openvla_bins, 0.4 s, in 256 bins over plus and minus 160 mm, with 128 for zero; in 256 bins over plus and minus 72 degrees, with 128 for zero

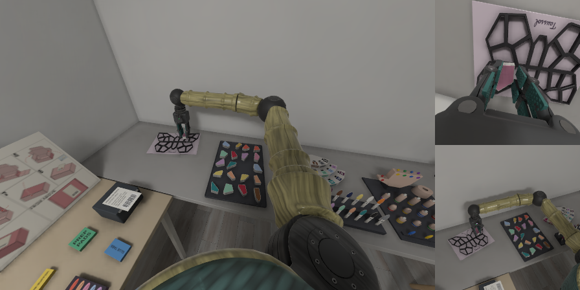R -209 -74 920, 1 79 61, -99 -10 14, 29. Base. Head -39 39. Camera 1387, 0 -78 -62

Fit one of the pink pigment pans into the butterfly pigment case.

109 126 143 128 135 134 43 128 128 128 128 128
